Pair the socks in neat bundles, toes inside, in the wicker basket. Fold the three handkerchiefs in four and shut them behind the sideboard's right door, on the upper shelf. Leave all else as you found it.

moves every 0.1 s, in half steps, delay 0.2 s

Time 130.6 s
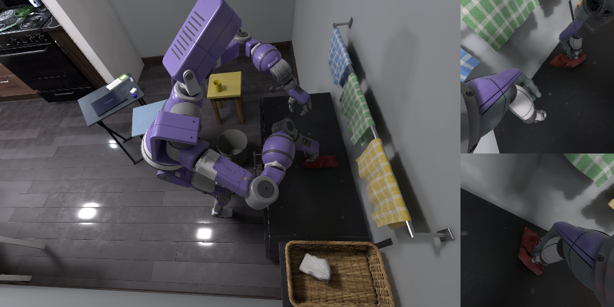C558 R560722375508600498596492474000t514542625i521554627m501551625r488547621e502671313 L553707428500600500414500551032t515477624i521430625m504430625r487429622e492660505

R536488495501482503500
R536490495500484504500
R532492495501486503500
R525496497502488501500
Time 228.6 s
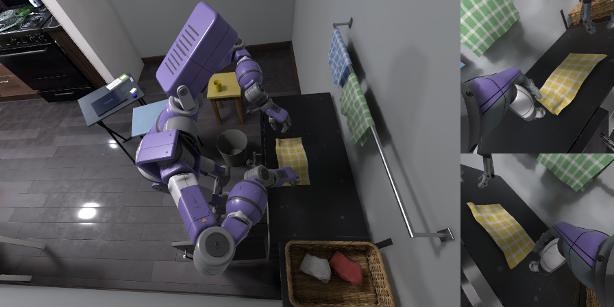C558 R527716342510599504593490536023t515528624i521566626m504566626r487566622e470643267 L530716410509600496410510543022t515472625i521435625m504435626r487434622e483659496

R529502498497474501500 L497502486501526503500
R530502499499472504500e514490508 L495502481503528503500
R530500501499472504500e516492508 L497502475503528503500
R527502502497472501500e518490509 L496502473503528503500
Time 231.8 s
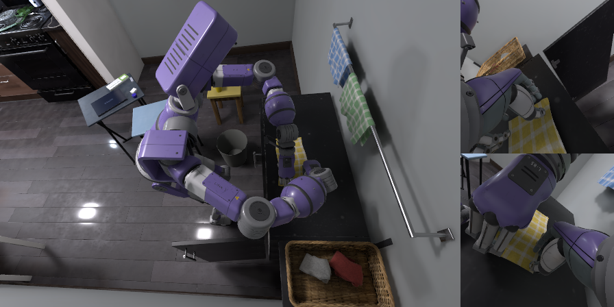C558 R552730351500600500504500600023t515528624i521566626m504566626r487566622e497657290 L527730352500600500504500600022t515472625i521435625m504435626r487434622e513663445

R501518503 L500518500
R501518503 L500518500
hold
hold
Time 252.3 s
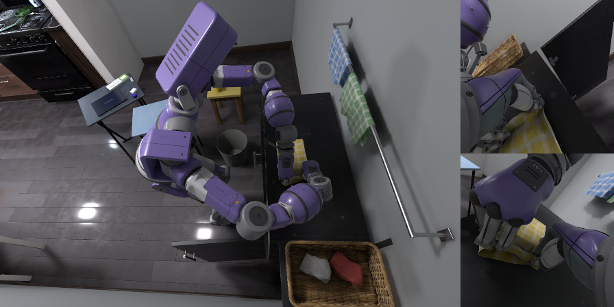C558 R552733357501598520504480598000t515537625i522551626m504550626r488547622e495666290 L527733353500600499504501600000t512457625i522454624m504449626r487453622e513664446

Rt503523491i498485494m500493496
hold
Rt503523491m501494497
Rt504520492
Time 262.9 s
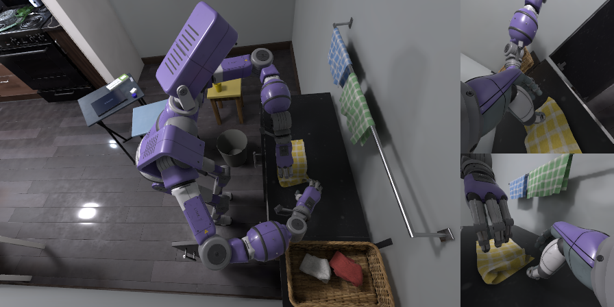C558 R547725336502575566572452551050t515515625i521579625m504579625r488580622e463682272 L527719355510599497504502600040t513481624i523426626m504426626r487426621e514654451

R503498486497490492500 L496522481502500501500t501499500
R503498486497490490500 L496524481t501499500
R503498486497490490500 L497526480t502499500i499501499m500501499
R502500488497490492500 L498522482
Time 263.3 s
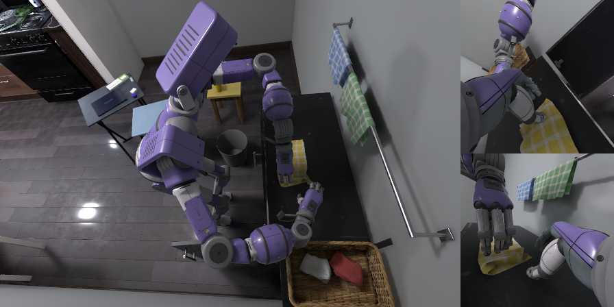C558 R548725334502576565565449557050t515515625i521579625m504579625r488580622e464683274 L527723351510600500504500600039t514480624i522426626m504426626r487426621e514656445

R504500491498492495500 L500516489
L500508496
hold
hold
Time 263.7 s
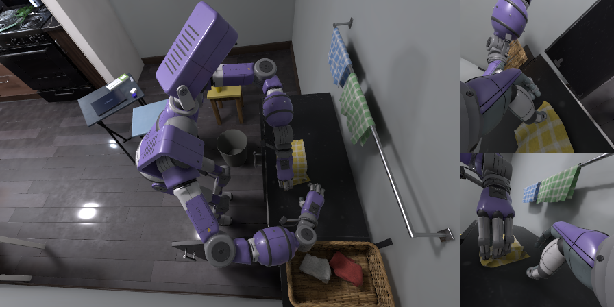C558 R549725331502577564559447561050t515515625i521579625m504579625r488580622e466683275 L527727348510600500504500600037t515480624i521427625m504427625r487426621e514659443

L500500500
L500502500
L502510501
L502516501e499504497
L502520501e500504496
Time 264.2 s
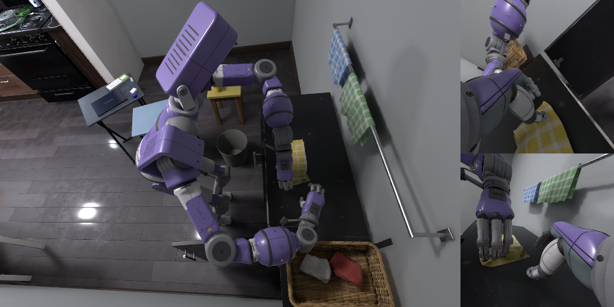C558 R548725331502577564559447561050t515515625i521579625m504579625r488580622e466683275 L527728348510600500504500600037t515479624i521427625m504427625r487426621e514660443

R500500500 L502520501
L502522501
L504518501
L502512501
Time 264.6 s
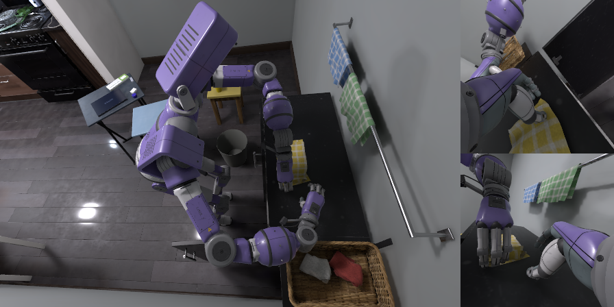C558 R548725331502577564559447561050t515515625i521579625m504579625r488580622e466683275 L527732348510600500504500600037t515479624i521427625m504427625r487426621e514661442

hold
Li500499500
hold
Lt500498500i500502500m500502500r500502500
Lt500496500i500504500m500504500r500505500
hold
Lt500497500i500504500m500504500r500505500
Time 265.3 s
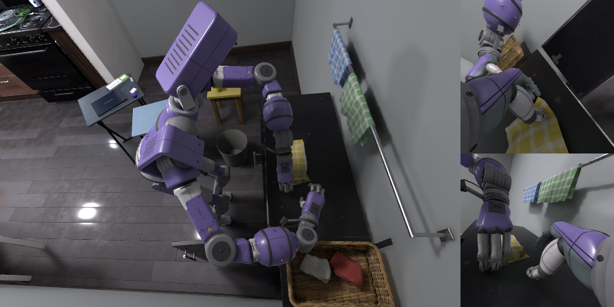C558 R548725331502577564559447561050t515515625i521579625m504579625r488580622e466683275 L527734348510600500504500600034t515478624i521429625m504429625r487428621e514662442

Lt500497500i500504500m500504500r500505500
Li500504500m500504500r500505500
Lt500497500i500504500m500504500r500505500
Lt500497500i500504500m500504500r500505500
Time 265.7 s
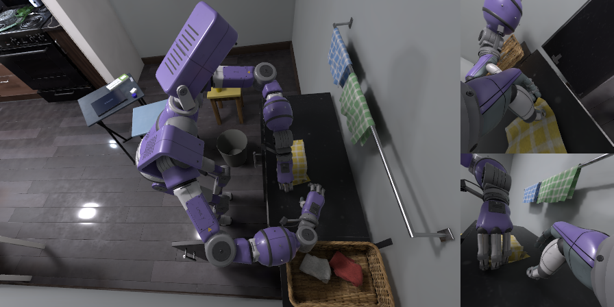C558 R548725331502577564559447561050t515515625i521579625m504579625r488580622e466683275 L527734348510600500504500600027t515475624i521432625m504433625r487434621e514662442

Lt500496500i500505500m500504500r500505500
Li500505500m500504500r500505500
Lt499496500i500505500m500504500r500505500
Lt499496500i500506500m500504500r500505500
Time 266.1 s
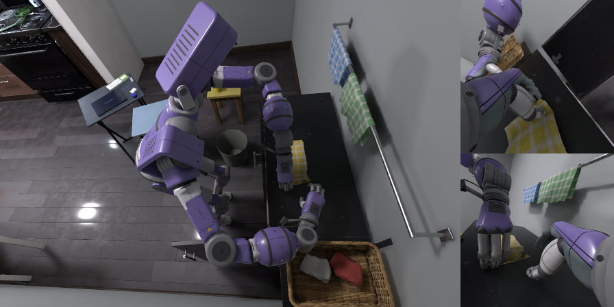C558 R548725331502577564559447561050t515515625i521579625m504579625r488580622e466683275 L527734348510600500504500600018t516471624i521437626m504438625r487441621e514662442

Lt500496500i500506499m500504500r500505500
Lt500495500i500506499m500505500r500505500
Lt500494500i500506500m500505500r500505500
Lt500494500m500505500r500505500
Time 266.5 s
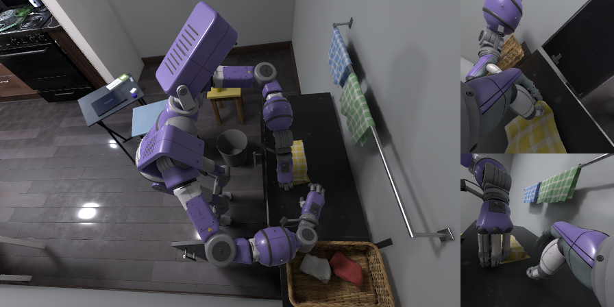C558 R548725331502577564559447561050t515515625i521579625m504579625r488580622e466683275 L527734348510600500504500600011t515469625i521443625m504442625r487447622e514662442

Lt500494500i500505500m500505500
Lt500494500i500506499m500506500
Lt501493499i500506498m500506499
Li500505499m500502499
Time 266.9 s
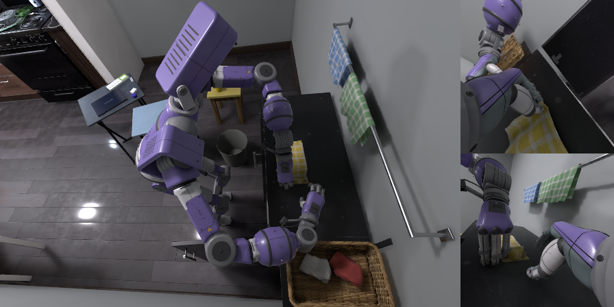C558 R548725331502577564559447561050t515515625i521579625m504579625r488580622e466683275 L527734348510600500504500600001t514463625i521447626m504448626r487452622e514662442

Lt502486496i499509497m501503498
Lt503478492i498514495m501505497
Lt503473489i498516493m501507496
hold
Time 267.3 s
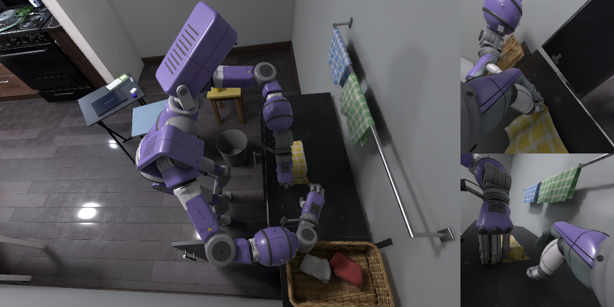C558 R548725331502577564559447561050t515515625i521579625m504579625r488580622e466683275 L527734348510600500504500600000t514462625i522449626m504451625r487453622e514662442

hold
Li493512495
hold
hold
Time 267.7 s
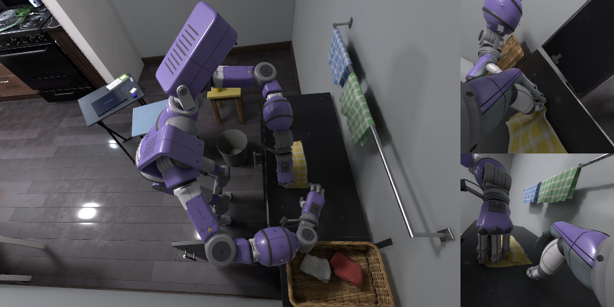C558 R548725331502577564559447561050t515515625i521579625m504579625r488580622e466683275 L527734348510600500504500600000t514461625i526451625m504450625r487453622e514662442

Li495513494
hold
hold
L500496500
L499488502
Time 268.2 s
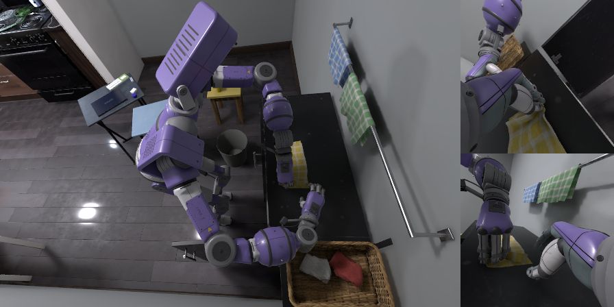C558 R548725331502577564559447561050t515515625i521579625m504579625r488580622e466683275 L527734348510600500504500600000t513461625i525451625m504450625r487453622e514662442

L501480503
L500476504
L500474504498500499500
L500474506496500499500
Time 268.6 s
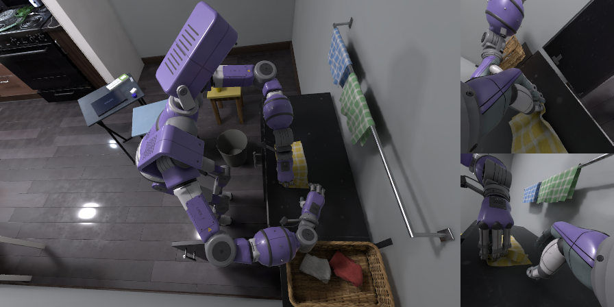C558 R548725331502577564559447561050t515515625i521579625m504579625r488580622e466683275 L527730349510600500504500600000t513461625i525451625m504450625r487453622e514660443

L499476508495500496500
L500476511493500495500
L500476511491500496500
L502476511491500496500
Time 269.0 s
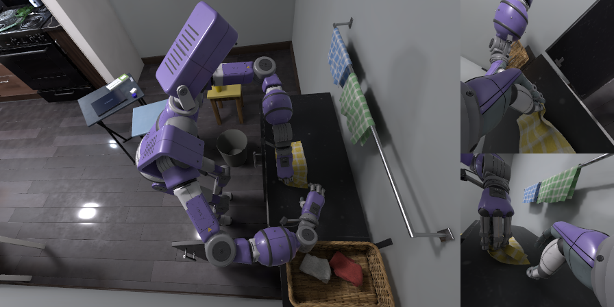C558 R548725331502577564559447561050t515515625i521579625m504579625r488580622e466683275 L527725351512599496504503600000t513461625i525451625m504450625r487453622e514658447

L501478513491500495500e496488526
L501478515491500495500
L501478515493500495500
L501480515493500497500
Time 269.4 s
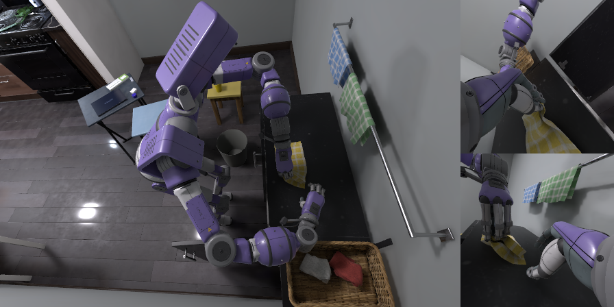C558 R548725331502577564559447561050t515515625i521579625m504579625r488580622e466683275 L528719353516598489504510599000t513461625i525451625m504450625r487453622e513656453

L501484513493500497500
L502488511494500498500
hold
hold
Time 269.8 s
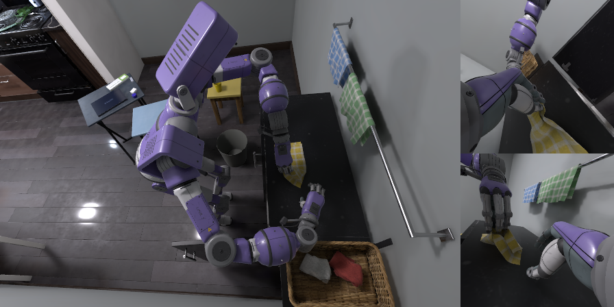C558 R548725331502577564559447561050t515515625i521579625m504579625r488580622e466683275 L528716356519597484504515599000t513461625i525451625m504450625r487453622e511655459

hold
R497500501503504503500t500495500i500504500m500504500r500505500 L500500500
R495500502505508508500i500505500m500505500
R492500503509512514500e482508497
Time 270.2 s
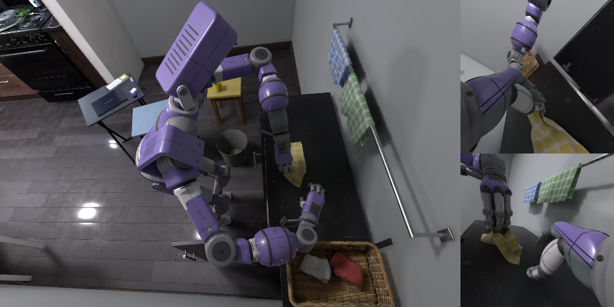C558 R548725331502576565561447560054t515512625i521581625m504581625r488582622e466683274 L528716356519597484504515599000t513461625i525451625m504450625r487453622e511655459

R492500503512516518500
R490502505514518518500e475516499
R490500505514518518500e473512498
R490502505512516520500e475510497
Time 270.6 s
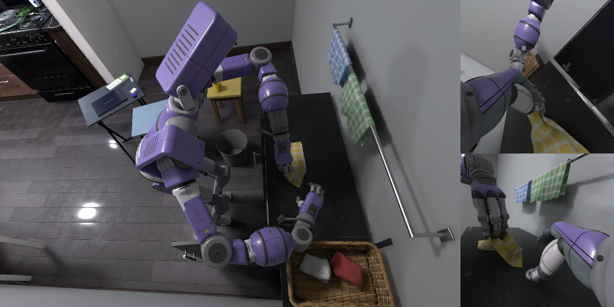C558 R546724332500571570572451549059t515510625i521584625m504584625r488584622e461685274 L528715356519597484504515599000t513461625i525451625m504450625r487453622e511655459

R490502505512516520500e475508497
R490502505514516518500
R490500505512518518500
R490500505512518518500e475506497
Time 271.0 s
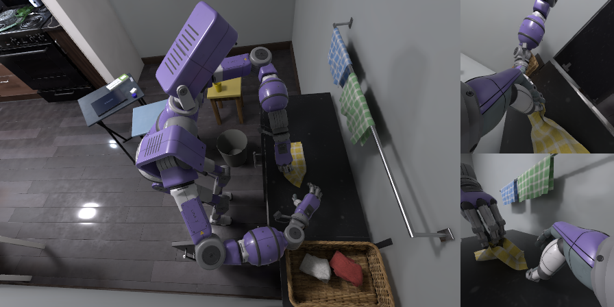C558 R544724333500564577584459535059t515510625i521584625m504584625r488584622e456686273 L528715356519597484504515599000t513461625i525451625m504450625r487453622e511655459

R489500506512516518500
R489502506514516518500
R490502505512516518500
R492502503511514515500e482502495
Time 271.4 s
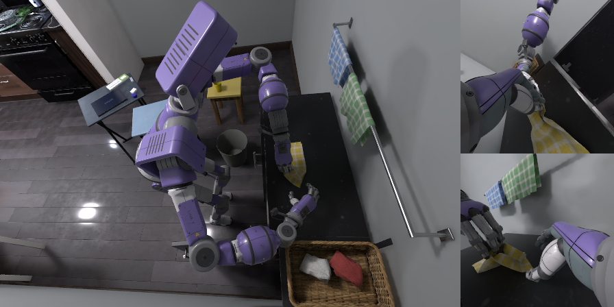C558 R542724335502556583594470518059t515510625i521584625m504584625r488584622e451687272 L528716356519597484504515599000t513461625i525451625m504450625r487453622e511655459

R495500502508510512500
R497500503
hold
R500500500500500500500
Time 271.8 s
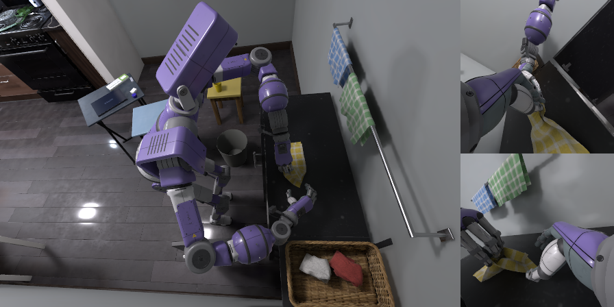C558 R540724336503552585596476511059t515510625i521584625m504584625r488584622e449686270 L528715356519597485504515599000t513461625i525451625m504450625r487453622e511655459

hold
Rt500498500i500501500m500501500r500501500
R499506502t500493500i500507500m500507500r500507500
R498510506t500492500i500508500m500508500r500508500
R498514510
R499518513
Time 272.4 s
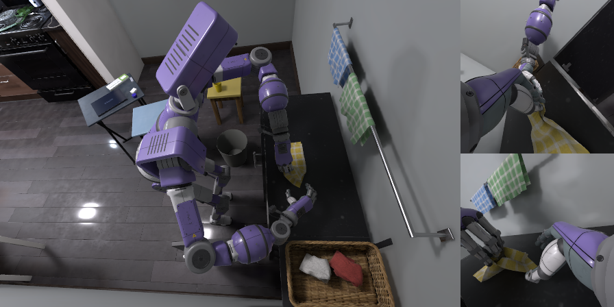C558 R540725336503552585596476511071t515504625i521590625m504590625r488590622e448687271 L528716356519597485504515599000t513461625i525451625m504450625r487453622e511655459

R499518514
R499512514
R499508519
R500506522
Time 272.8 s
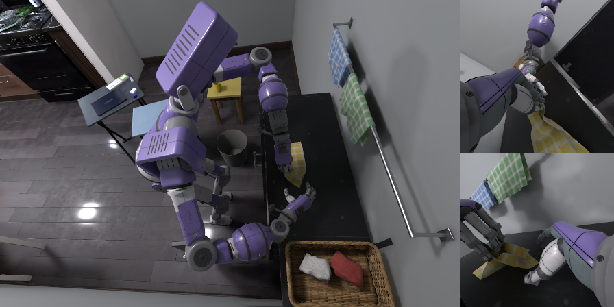C558 R540729339503552585596476511076t515502625i521592625m504592625r488592622e449690273 L528716356519597485504515599000t513461625i525451625m504450625r487453622e511655459

R502506522
R502504522
R501502524
R501500524
